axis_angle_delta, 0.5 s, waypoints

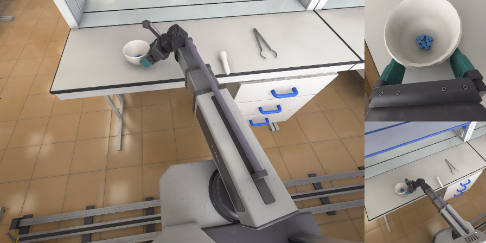R 663 234 38, 29 71 -64, 92 -38 0, 94. Camera 20 161 547, 48 -6 -88, -13 -99 0

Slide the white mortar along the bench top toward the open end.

position: 0.7 12.5 0.1; rotation: 0.04 0.00 1.00 5.0
